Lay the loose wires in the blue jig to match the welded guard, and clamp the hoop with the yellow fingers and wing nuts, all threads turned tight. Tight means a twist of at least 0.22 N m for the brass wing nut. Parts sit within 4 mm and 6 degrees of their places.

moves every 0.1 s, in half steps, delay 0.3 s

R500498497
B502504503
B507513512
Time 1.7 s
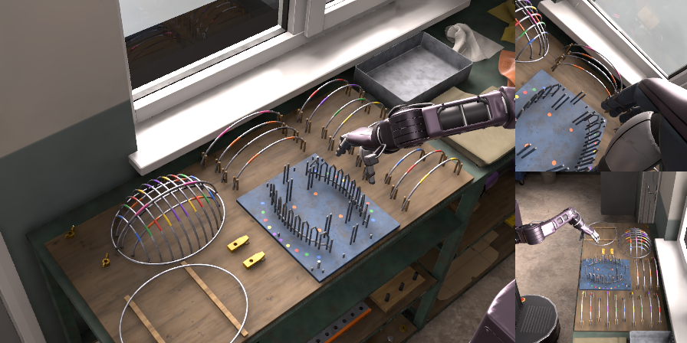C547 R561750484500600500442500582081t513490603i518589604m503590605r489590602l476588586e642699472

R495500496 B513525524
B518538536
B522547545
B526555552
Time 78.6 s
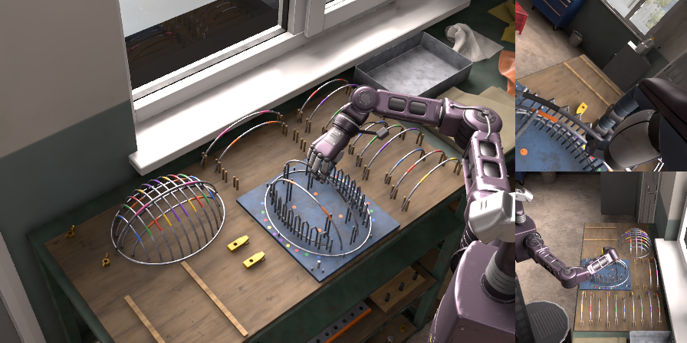C547 R548783504482596478433471432000t512535604i517543606m504545604r490540602l476541591e633751515

R501526498
R500518497502500501500
hold
R500502497
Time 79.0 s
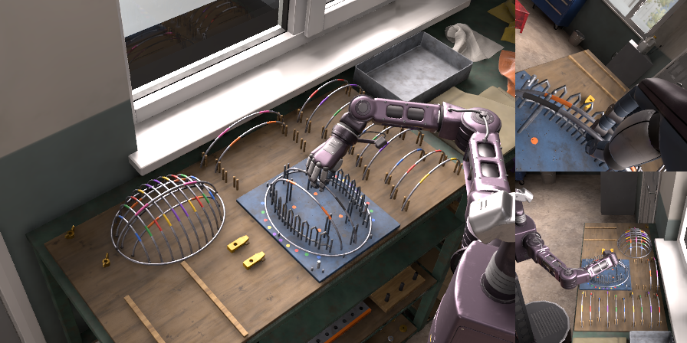C547 R548790505482596478433471432000t512535604i517543606m504545604r490540602l476541591e633753515

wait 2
Rt500501500i500501499m500501501r500506500l500506500
Rt500499501i500502500l500505500
Rt500490500i500510500m500509500r500512500l500511500
Rt500489500i500511500m500509500r500508500l501508500
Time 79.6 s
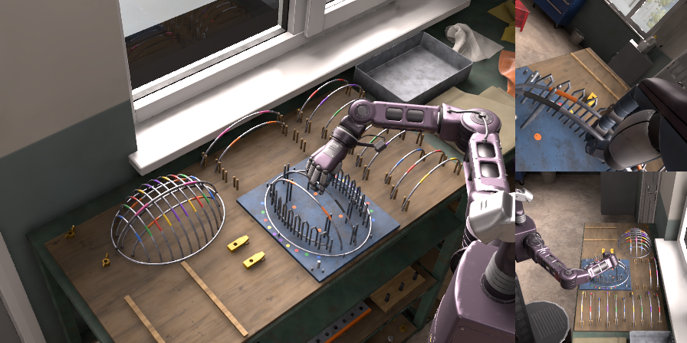C547 R548792505481596478433471431000t512535604i517544605m504545604r490541602l476542591e633753515

Rt500491500i500508500m500508500r500509501l501508500
Rl500506500
hold
hold
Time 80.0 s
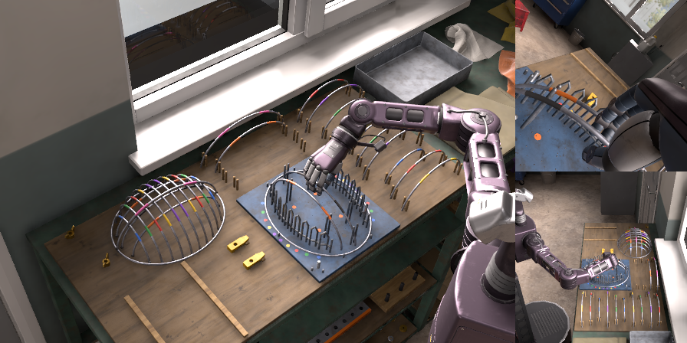C547 R548792505481596478433471431016t512525604i517554605m503554605r490552602l477553591e633753515

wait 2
R501494498
R501484498
R500464500
R496450502500504500500
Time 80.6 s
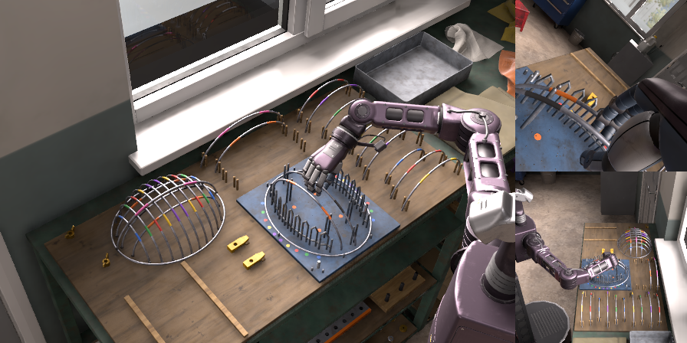C547 R548792505481596478433471431018t512524604i517555605m503555605r490556603l476557591e633753515

R482448519500520500500
R468456539501536498500
R457472555501550498500
R453490560500554500500
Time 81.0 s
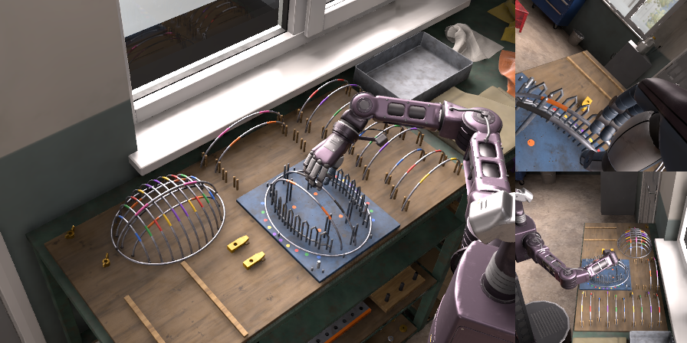C547 R548784505481596479432471433018t512524604i517555605m503555605r490556603l476557591e633752515

R451498563500558500500
R449502562503558500500
R449500562503558500500
R450500560503556500500
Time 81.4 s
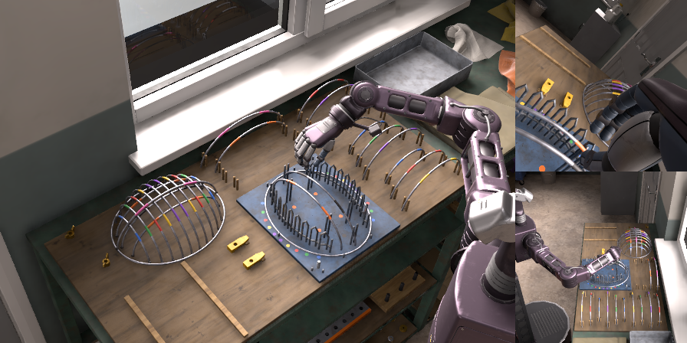C547 R539780517476596486413472459018t512524604i517555605m503555605r490556603l476557591e631751515

R449502564503558500500
R448502563503558500500
R449502562503558500500
R449500562503558500500
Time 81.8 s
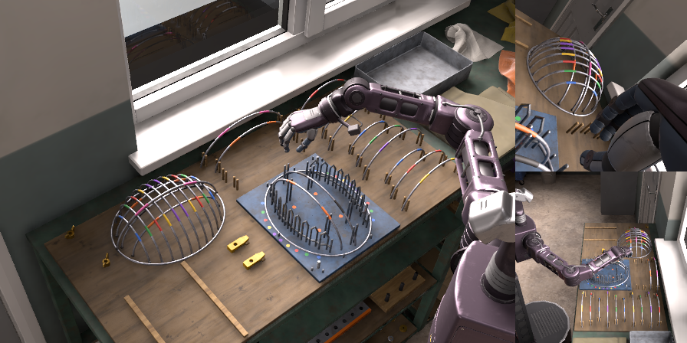C547 R529780530473596497404473496018t512524604i517555605m503555605r490556603l476557591e625751515

R449500562503558500500
R448500560503558500500
R449504562503558500500e419468485
R453508557503552500500e420464481
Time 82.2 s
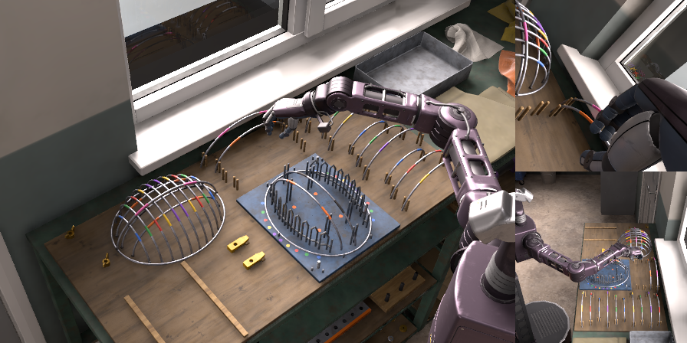C547 R519780543475596507409474533018t512524604i517555605m503555605r490556603l476557591e614750515

R467520543504540498500
R480536525504526498500
R491530511
hold
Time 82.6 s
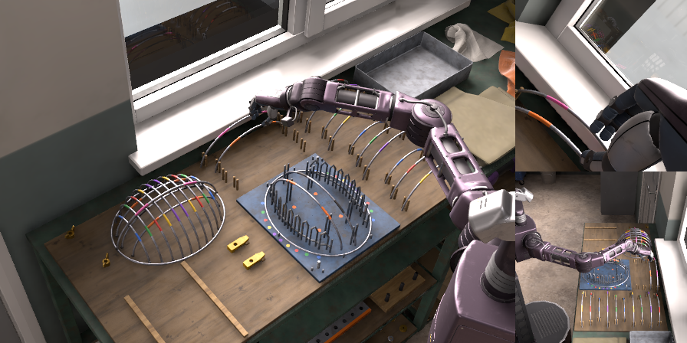C547 R510781556480597516427474563019t512524604i517555605m503555605r490556603l476557591e599745512

hold
hold
hold
hold
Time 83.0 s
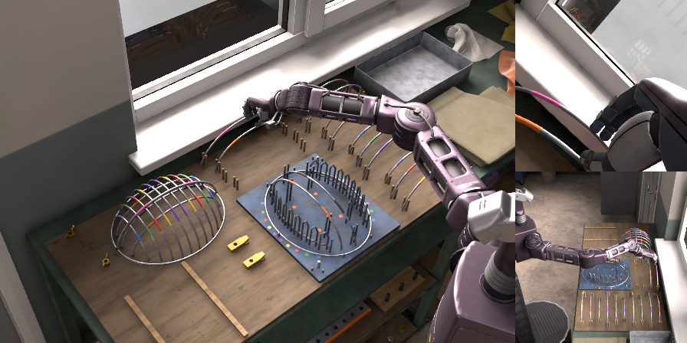C547 R508786558482596519432474568018t512524604i517555605m503555605r490556603l476557591e596747511

R503498497
hold
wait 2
R501516498t500503500i500498500r500497500l500497500
R501532496t501506499i500496499m500499500
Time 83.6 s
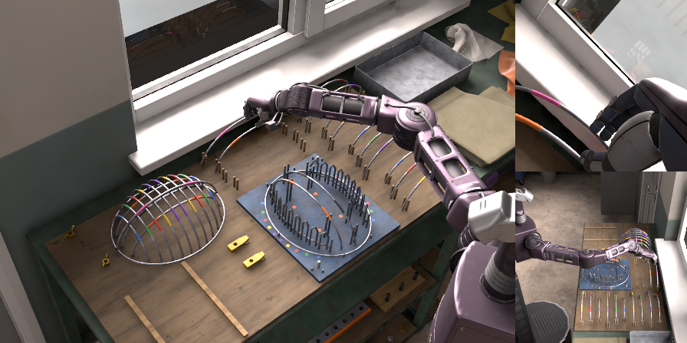C547 R508786558482596519432473568018t512524604i517555605m503555605r490556603l476557591e596747512

R501542496t500502500i500498500
R501538496t500505499i500497499m500498500
R500524497t500499500i501500500m499500500
R500508497499502502500t500504499i500498500m500499500
Rt500497501i500501501
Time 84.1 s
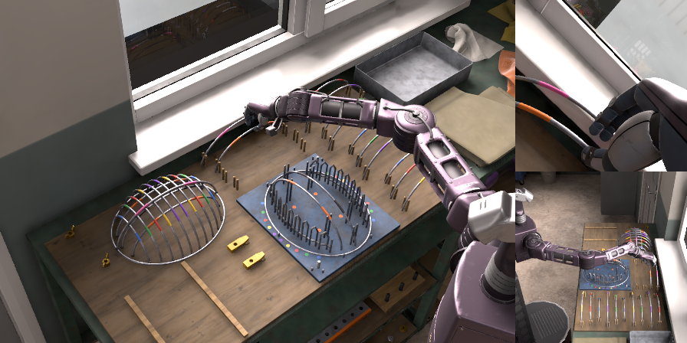C547 R508792558482596519432473568013t513528604i517552605m504554605r490553602l476554591e596750512

R503498497500500500500m500499500
Rm500499500
Ri500501500
Rt500505500i500494500m500496500r500494500l501495500
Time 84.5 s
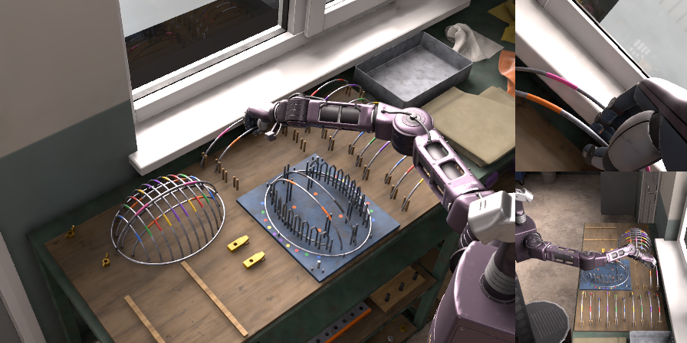C547 R508795558481596519433474569011t513528604i518551605m503553605r490553602l476554591e596751511

Rm500496500
Rt500505500i500493500m500495500r500494500
Rt500505500i500494499m500495500r500494499l500496500
Rt500505500m500495500l500496500
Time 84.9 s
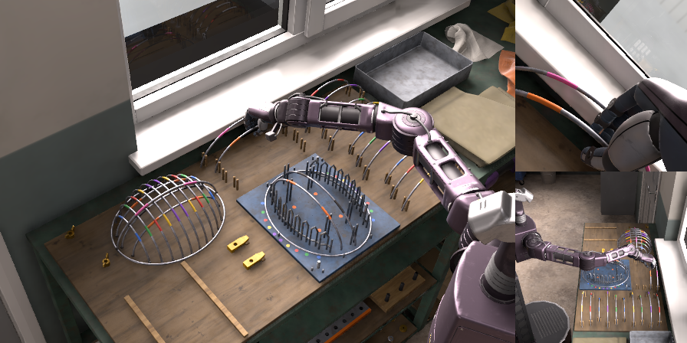C547 R508795558481596519432474569007t513530605i518548606m503550605r490548603l477551591e596751512

Rt500505500m500495500l500496500
Rt500503499m500501500r500496500l500494500
Rt501506497i499496498m500501499
R501496498
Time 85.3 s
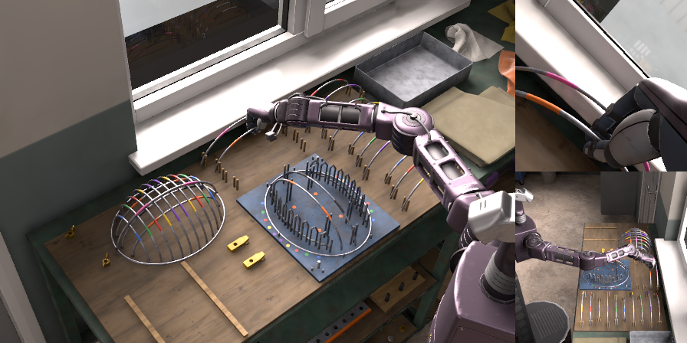C547 R508795558481596519432474569000t513534605i518544605m503544605r490543602l477546591e596751512

Rt501507498i500495499m500498500r500497500l500497500
Rr500499499
R501496496r500498499
hold
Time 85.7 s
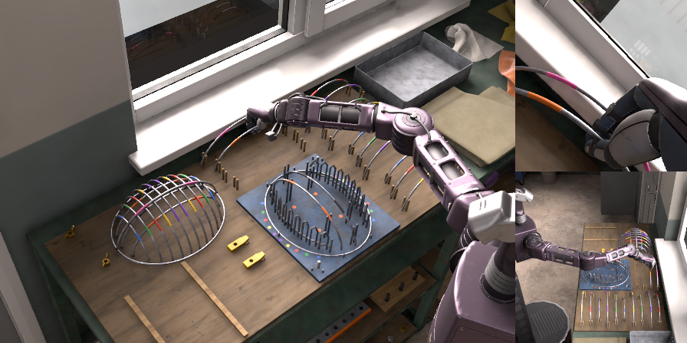C547 R508795558482596519432474569000t513535604i517543605m503545604r489540603l477541592e596751511

Rr500499500
R501484498
R501462498
R501446496
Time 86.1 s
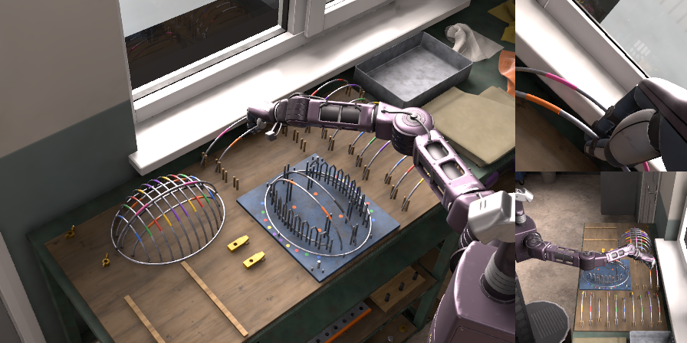C547 R508795558481596519432474569000t513535605i518543606m503543605r489540602l477540592e596751512

R501440496
R501452496
R503474497
hold
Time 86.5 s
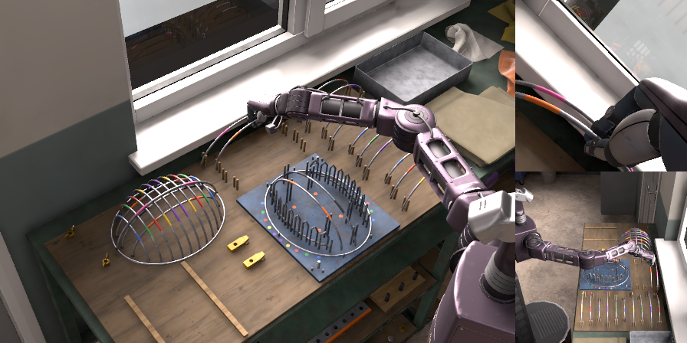C547 R508786558481596519432474569000t513535605i518543606m503543605r489540602l477540592e596748512

hold
R500498497
R500494497r501498499
R500476497
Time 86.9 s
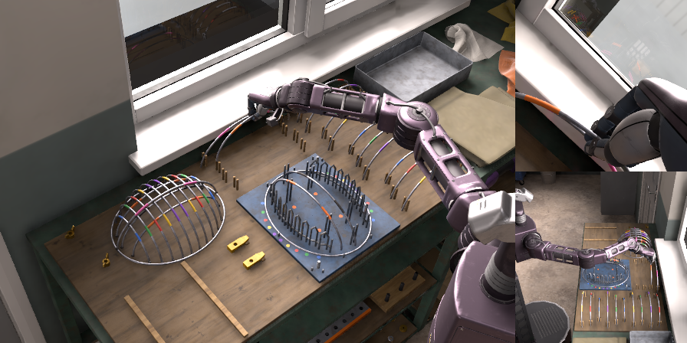C547 R508783558481596519432474569000t513535605i518543606m503543605r489540602l477540592e596746512

R503454497e498476499
R509426489500494500500
R519410480500484500500
R536428462500468500500
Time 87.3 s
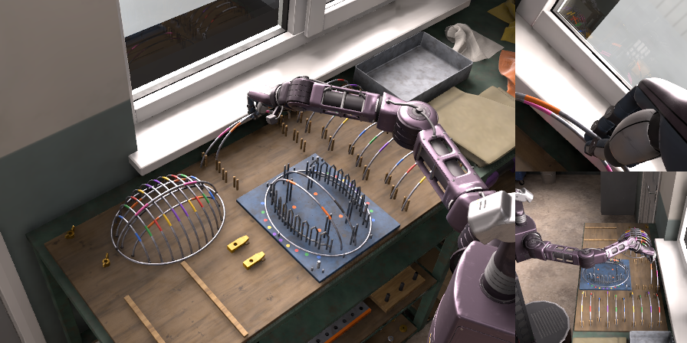C547 R508779558481596519432474569000t513535605i518543606m503543605r490539602l477540592e596745511

R549460450500454500500
R560486443498446499500
R560494440498444499500
R558498439498444499500
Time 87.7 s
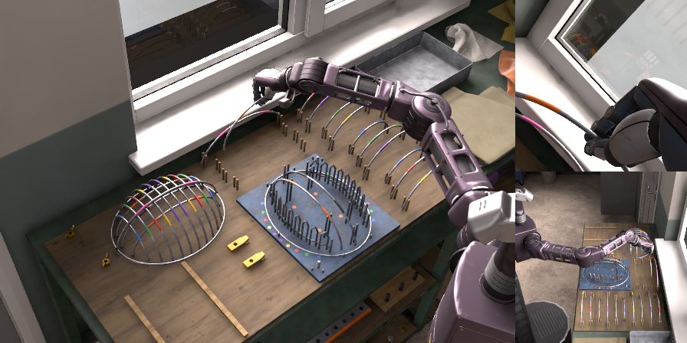C547 R514766552478596515420474554000t513535605i518543606m503543605r490539602l477540592e606741513

R558500439498444499500
R558500439498444499500
R560500440497444500500
R558498439497444500500
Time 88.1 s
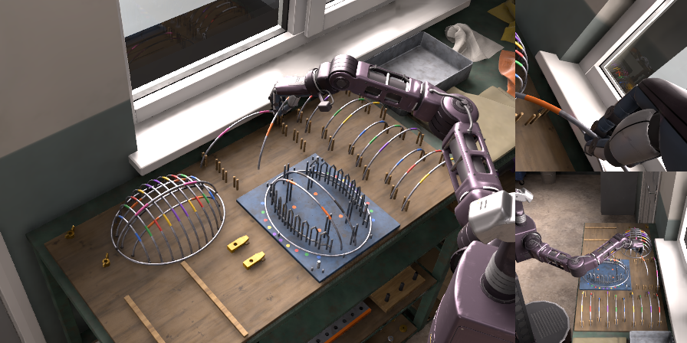C547 R525765540475597506406474521000t513535605i518543606m503543605r490539602l477540592e620744515

R557500441497444497500t501508497r499500500
R557500441497444497500
R557500441498444499500
R558502439498444499500r501498499
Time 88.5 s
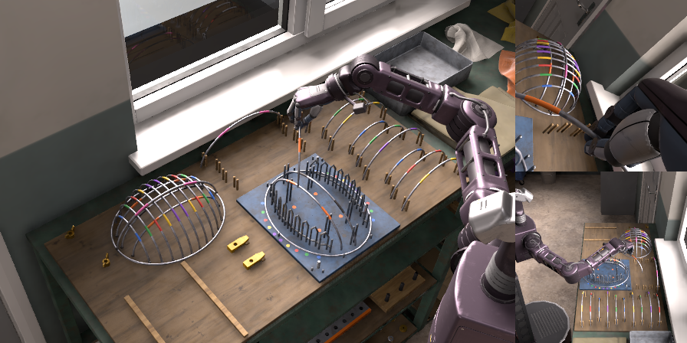C547 R537765528475597496405474485000t513535605i518543606m503543605r490539602l477540592e630747515

R557506441498444499500
R551530444497448497500
R545560449497454497500
R530588467500470497500i499495498r500499500
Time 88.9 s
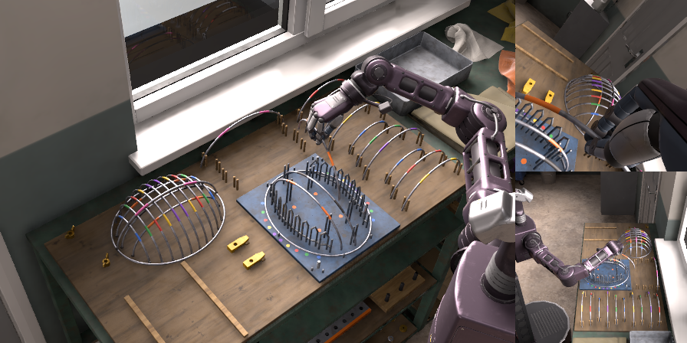C547 R548765517478597486417475450000t513535604i518543606m503543605r490539602l477540592e635748514

R513598485500486497500
R502584494t500506498
R500560497
R501530498500500500500r500498499
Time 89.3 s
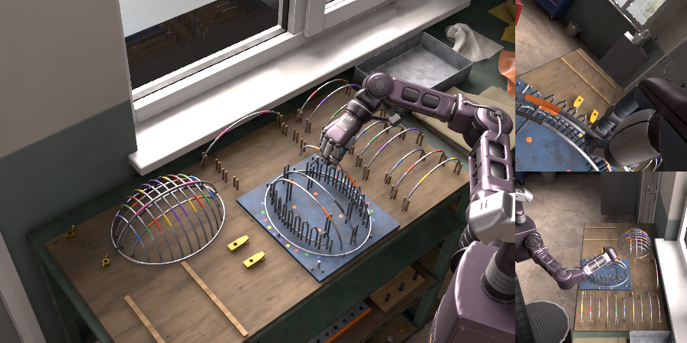C547 R555780510483597482430475433000t513535604i518543606m503543605r490538602l477540592e638750514

R501512498
hold
hold
hold
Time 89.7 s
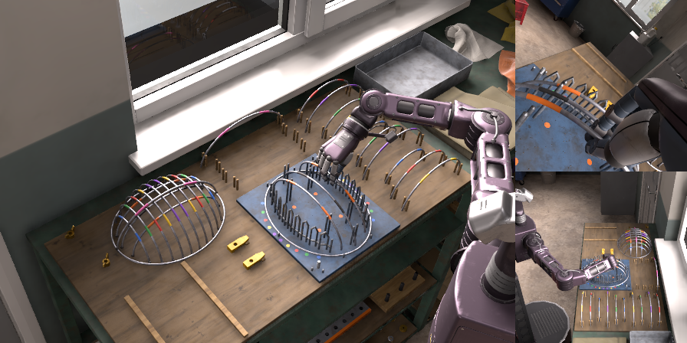C547 R555789510484597481430475433000t512535604i518543606m503543605r489538602l477540592e639752514

R500500500492494506500
R500500503487488513500
R499500504488490511500
hold
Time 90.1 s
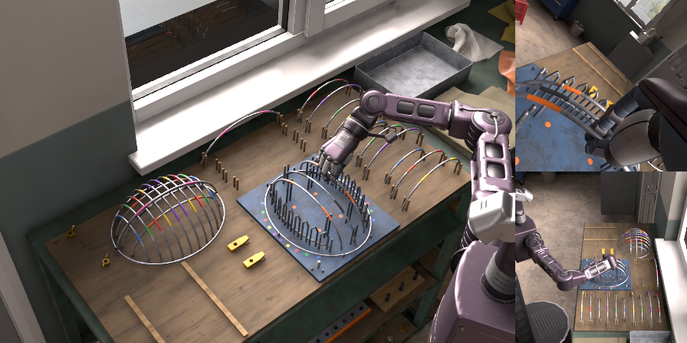C547 R555789510482596479431473433000t512535604i518543606m503543605r489537602l477540592e638752514

hold
hold
R501502496497498503500
R501504496496498505500t500506498
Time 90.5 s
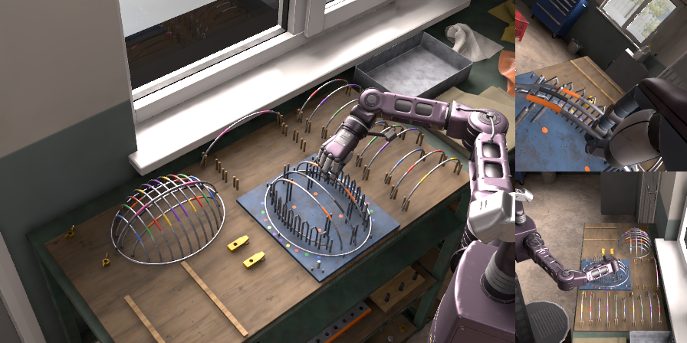C547 R555789510479594473436466431000t512535604i518543606m503543605r489537602l477540592e637752514

R500512497
R500516497499500502500
R500518497
R501514498
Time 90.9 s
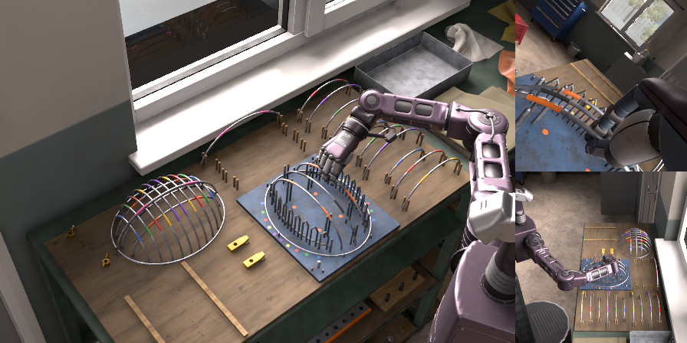C547 R555790510477593472437464431000t512535604i518543606m503543605r489537602l477540592e637752514

R501508498
hold
R500500497t501506498r501500500
hold
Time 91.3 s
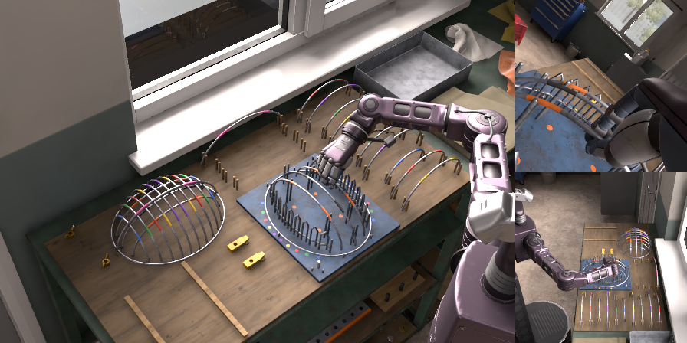C547 R555793510477593471437463432000t512535604i518543606m503543605r489537602l477540592e637753514

hold
hold
Rr500501500
R498500499
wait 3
Rt501503499i500498499
Rt500499500i500499500
Rt500498500i500502500m500502500r500502500l499502500
Rt500496500i500505500m500505500r500505500l500504500
Rt500491500i500511500m500510500r500512501l500511500
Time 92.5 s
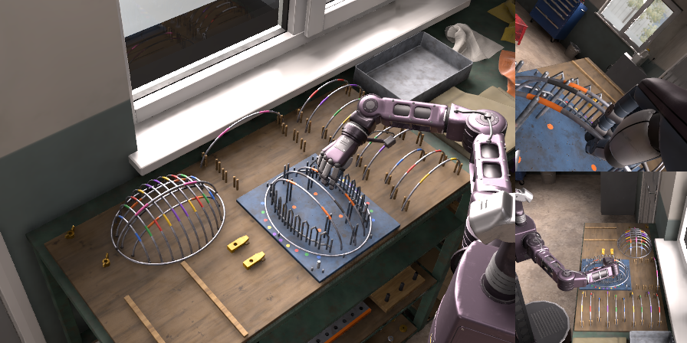C547 R555793510477593471437463432000t512535604i518543606m503543605r490538602l477540592e637753514

Ri500512499r500515501l500512500
Ri500511499m500506500r500510500l500511500
Ri500503499r500505500l500507500
Rl501504500
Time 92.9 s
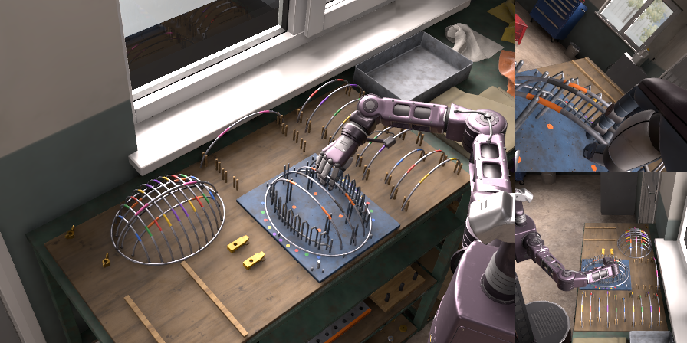C547 R555793510477593471437463432011t512527604i518551606m503552605r490549602l476549592e637753514

hold
R501498498
R504496501
R504480501r499501500
R503458503
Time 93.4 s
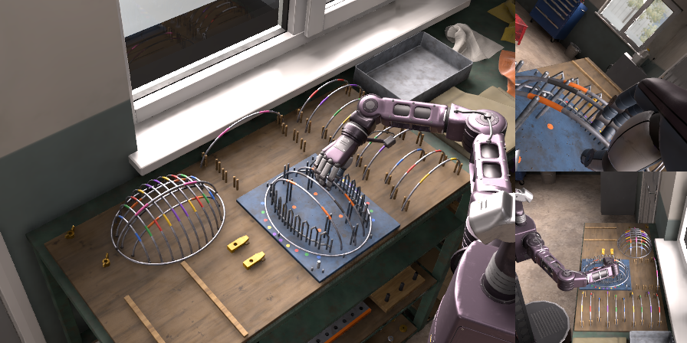C547 R555793510477593471437463432017t512525604i518555605m503554605r490554602l477556592e637753514

R501440498
R500436497
R500450497
R500474497
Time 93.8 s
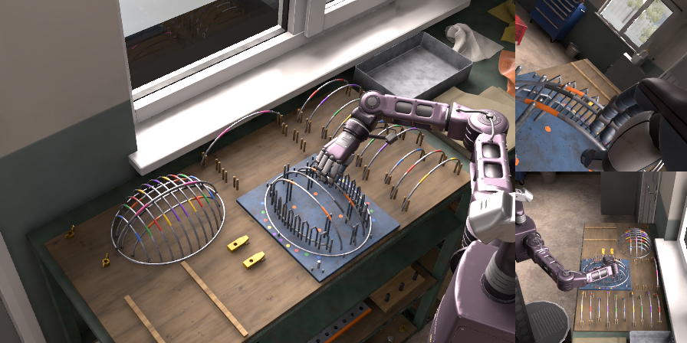C547 R556788511477593471437463432017t512525604i518555605m503554605r489555602l477556592e638752514

hold
hold
hold
B500500494
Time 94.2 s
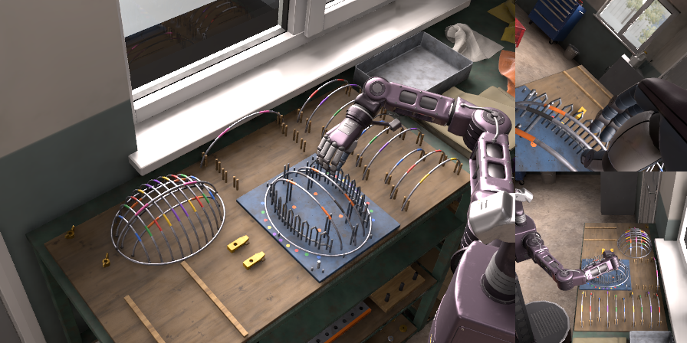C547 R556780511477593471437463432017t512525604i518555605m503554605r489555602l477556592e638751514

B501499484
R501498498 B502499472
B503499461
B504499450
B505498440
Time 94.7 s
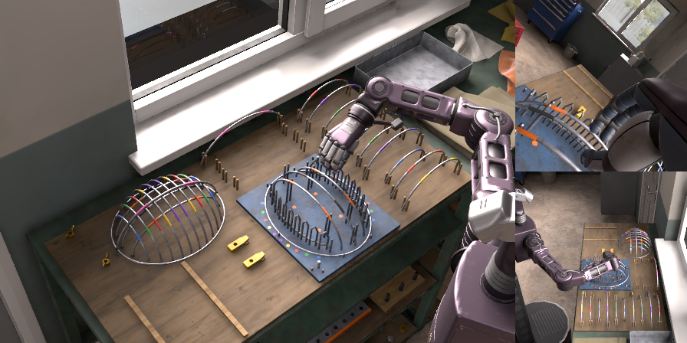C547 R559780513476593472435463433017t512525604i518555605m503554605r489555602l477556592e643751513

B505497433
B505497426
B505497423
B506497419
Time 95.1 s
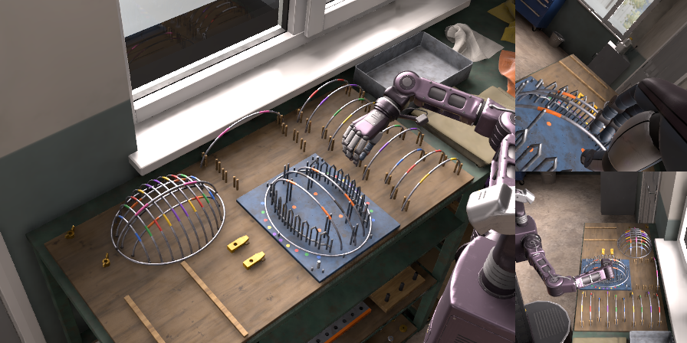C547 R576780522472593476426463444017t512525604i518555605m503554605r489555602l477556592e661751510

B506497417
R498500499 B506497418
B506497422
B506497427
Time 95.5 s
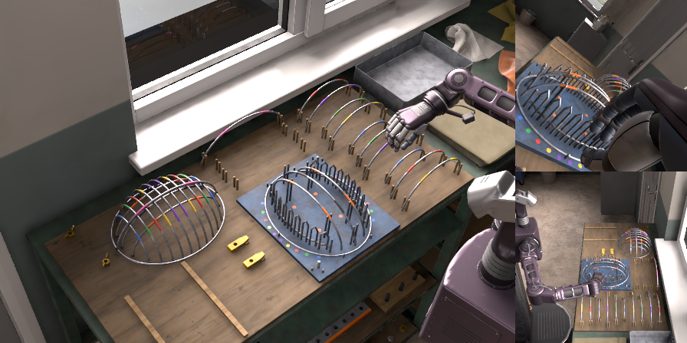C547 R605780531467593483415463462017t512525604i518555605m503554605r489555602l477556592e685751500

B505498432
B504498441
B503498449
B503498459
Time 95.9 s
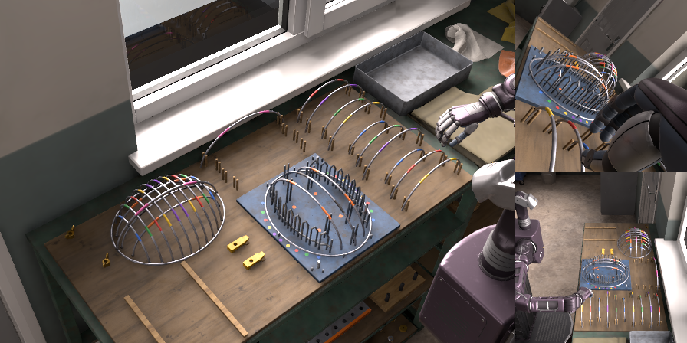C547 R634780534464593490409463482017t512525604i518555605m503554605r489555602l477556592e704751486

B502499470
B502500482
hold
hold
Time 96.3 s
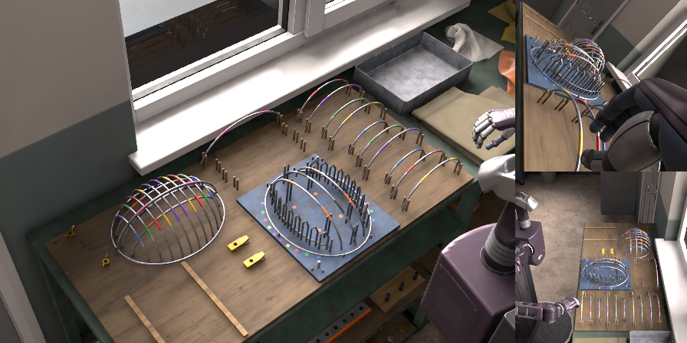C547 R653780532463593495407463495017t512525604i518555605m503554605r489555602l477556592e714751476

hold
hold
hold
Rt500498501i499502501m500499500
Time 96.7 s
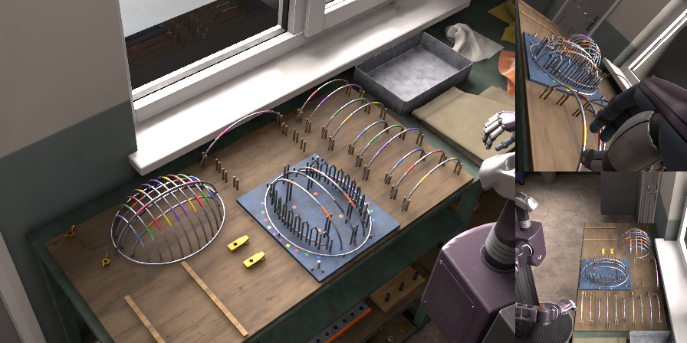C547 R655780532463593496407463497017t512525604i518555605m503554605r489555602l477556592e715751475

Rt500489502i499512502m501491493r501494496l500498500
Rt500477501i497524501m501483477r502483484l503487493
Rt501470499i496529498m501485468r502478466l505478480
Rt501475497i496522496m501492470r501487464l505480466
Rm501499481r501497473l502490470
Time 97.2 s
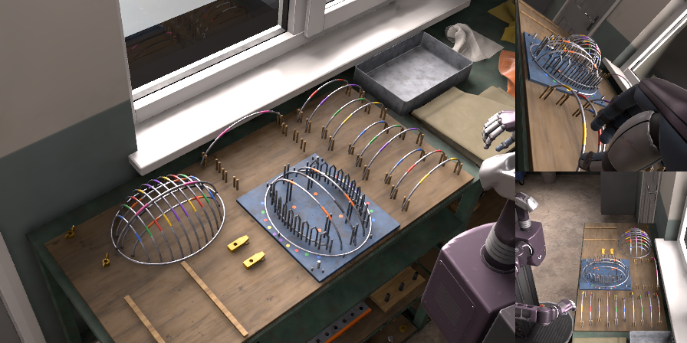C547 R655780532463593496407463497028t512514606i517567607m504544595r491547596l478552590e715751475

Rr500501489l500499481
Rm500501496r500500497l500501492
Rr500500498
R494500501500502500500t500512501i500487502m500500499r500500497l500500498
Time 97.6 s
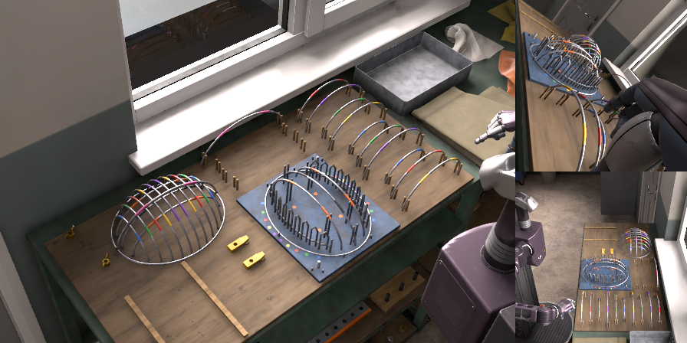C547 R655780532463593496407463497060t513490603i513589604m505536564r492534559l482532554e715751475

R482498503500512497500t500516501i500482502
R464500509498524493500t500514501i500484501
R444500514496538489500t500512500i500488500
R429500520495548488500t500513500i500488500
R423498522495554488500t500512500i500488500
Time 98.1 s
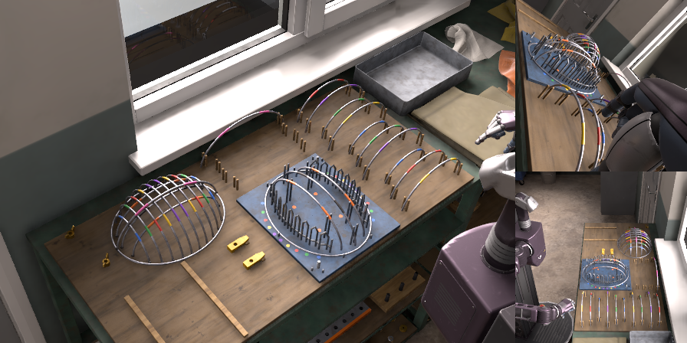C547 R653780532464593498407464502041t513502605i513574605m505537562r491533556l482533550e715751475

R418498523495556488500t500510500i500488500
R418498523497556487500t500509500i500494500
R416500524497556487500t500509500i500494500
R416498524496556486500t500502499i501495499
